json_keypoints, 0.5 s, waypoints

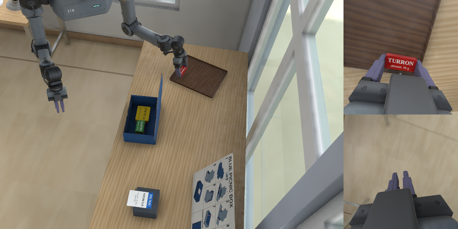R 456 -262 912, 36 -10 -93, -4 -99 10, 15. L 336 486 836, 16 14 -98, 66 -75 0, 74. Base. Camera 1577 -118 2324, -52 23 -82, 35 94 4
{"right": {"points": [413.7, -249.2, 1023.4, 457.1, -244.6, 910.3, 455.8, -279.0, 913.7]}, "left": {"points": [316.9, 468.9, 953.0, 366.6, 450.7, 835.6, 305.2, 521.3, 836.0]}, "base": [0.0, 0.0, 0.000]}

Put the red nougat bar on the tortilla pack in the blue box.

{"right": {"points": [414.2, -249.2, 1023.4, 457.6, -244.7, 910.3, 456.3, -279.0, 913.7]}, "left": {"points": [316.7, 469.3, 969.5, 365.9, 451.5, 852.1, 305.5, 520.6, 852.2]}, "base": [-0.1, -0.2, 0.000]}
